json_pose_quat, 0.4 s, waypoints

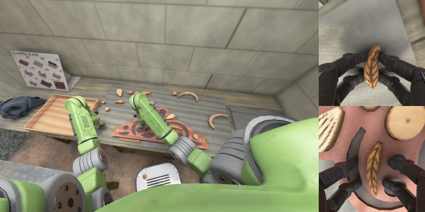R 434 18 49, 0 0 -100, -99 12 0, 44, tips 19 -29 146, 18 31 146, -18 24 146, -18 -25 147. L 496 335 30, 0 0 -100, 75 67 0, 11, tips 18 14 146, 18 -13 146, -18 -17 146, -18 16 147. Base. Camera 103 -14 729, 55 -12 -83, -21 -98 0
{"right": {"position": [0.434, 0.018, 0.049], "rotation": [0.001, -0.665, 0.747, -0.001], "gripper": 0.044, "thumb": [0.019, -0.029, 0.146], "index": [0.018, 0.031, 0.146], "middle": [-0.018, 0.024, 0.146], "ring": [-0.018, -0.025, 0.147]}, "left": {"position": [0.496, 0.335, 0.030], "rotation": [0.002, 0.408, 0.913, 0.000], "gripper": 0.011, "thumb": [0.018, 0.014, 0.146], "index": [0.018, -0.013, 0.146], "middle": [-0.018, -0.017, 0.146], "ring": [-0.018, 0.016, 0.147]}, "base": [0.000, 0.000, 0.000]}

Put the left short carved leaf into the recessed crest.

{"right": {"position": [0.433, 0.018, 0.062], "rotation": [0.002, -0.665, 0.747, -0.001], "gripper": 0.035, "thumb": [0.019, -0.026, 0.146], "index": [0.018, 0.026, 0.147], "middle": [-0.018, 0.027, 0.147]}, "left": {"position": [0.496, 0.335, 0.052], "rotation": [0.001, 0.407, 0.914, 0.001], "gripper": 0.000, "thumb": [0.018, 0.006, 0.143], "index": [0.018, 0.000, 0.141], "middle": [-0.018, -0.001, 0.141], "ring": [-0.018, 0.001, 0.141]}}
